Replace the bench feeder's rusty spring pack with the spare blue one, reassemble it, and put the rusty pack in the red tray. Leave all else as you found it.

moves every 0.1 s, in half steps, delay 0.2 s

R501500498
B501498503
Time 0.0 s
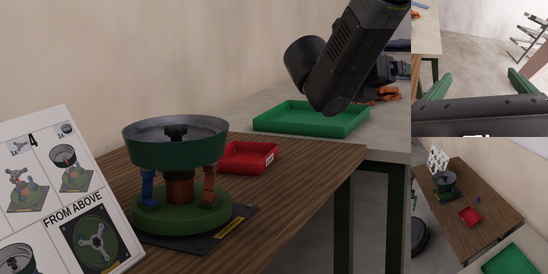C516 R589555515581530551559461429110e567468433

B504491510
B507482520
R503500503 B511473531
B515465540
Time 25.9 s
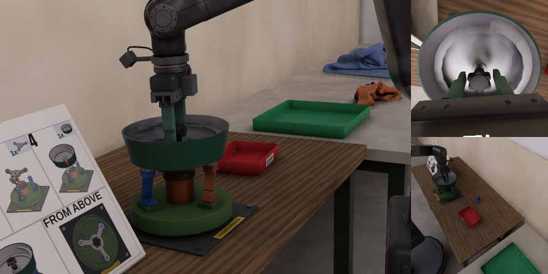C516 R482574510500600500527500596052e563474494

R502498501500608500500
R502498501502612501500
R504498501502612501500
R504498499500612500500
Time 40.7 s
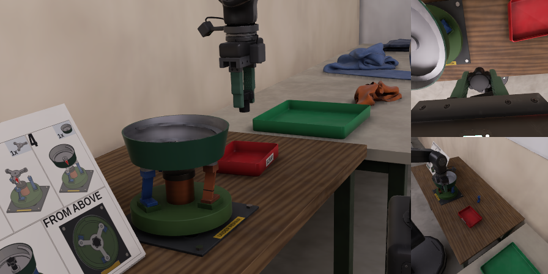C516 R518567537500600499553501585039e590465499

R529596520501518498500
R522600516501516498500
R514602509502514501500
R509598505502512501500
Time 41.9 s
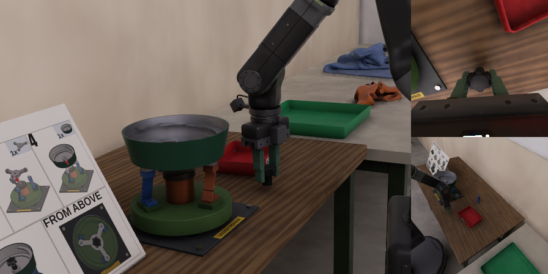C516 R528609544500600499571500571039e567473511

R500498500
R498498499
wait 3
R503508499
R503516499
R503518499
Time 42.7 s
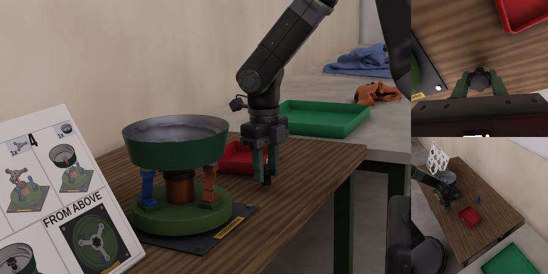C516 R527609544500600500571500571039e567473511

R503516499501500498515
R500510500
R500504500500500500500
hold
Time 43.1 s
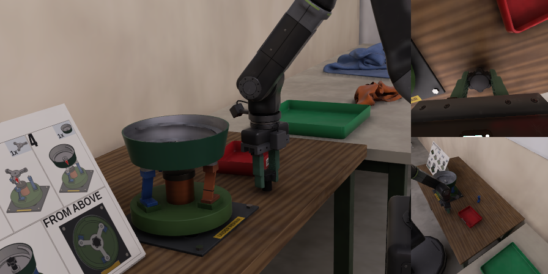C516 R528613544500600500571500571039e564475512

hold
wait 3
R501476498
R501450498
R502434501
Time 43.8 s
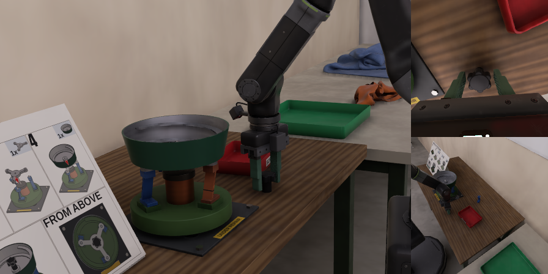C516 R528613544501600500571500571054e563475512

R502430501
R499416497500502500500
R496402494
R492396491500504500500
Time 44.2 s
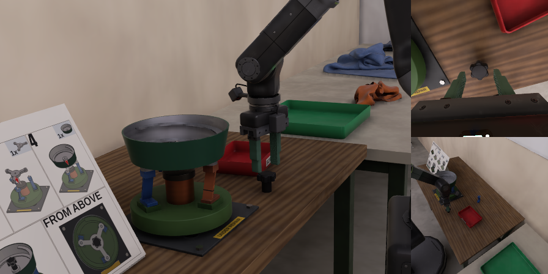C516 R528601544500600500571500571054e573470508

R487394489500504500500
R476398484500506500500
R466406474500506500500
R448422460500506500500
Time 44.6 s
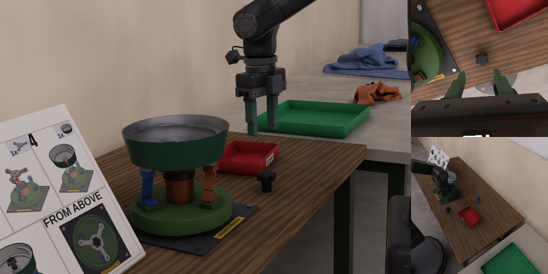C516 R526579542500600500572500569054e588466501

R432440450500506500500
R420468442498506499500
R415488438498504499500
R414498436500504500500
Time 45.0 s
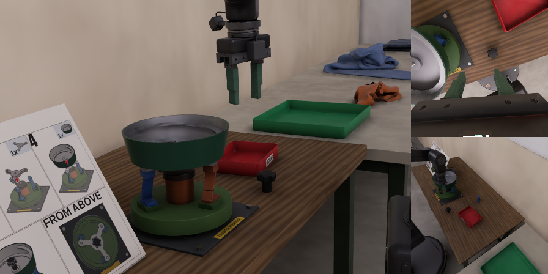C516 R515562534500600500576500565054e591465498

R416502435500506500500
R416508437
R419514440499504502500
R436522452
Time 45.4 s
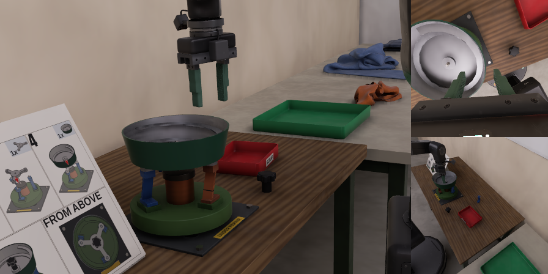C516 R497560521501600500578499562054e579468497

R456528467
R480518485
R495506496
hold
